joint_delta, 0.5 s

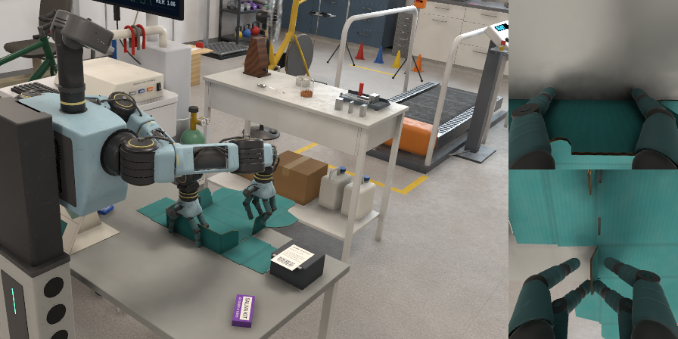R joints 89 32 -113 66 99 -68 -59, 570 -227 69, 0 0 -100, -3 100 0, 31, tips 19 -25 130, 19 22 131, -19 6 130, -19 -7 131. L joints 84 -5 -117 80 87 -62 -2, 388 -81 14, 2 -1 -100, -2 100 -1, 105, tips 19 61 131, 19 -61 132, -19 -62 131, -19 64 130. Torso joints 686. Base. Camera -728 -1196 968, 72 56 -41, 64 -77 7

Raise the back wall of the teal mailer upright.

R537594485682455504591501t500500500i500500500m500466476r500535475 L485492496474508498482501t500500500i500500500m500501501r500497501
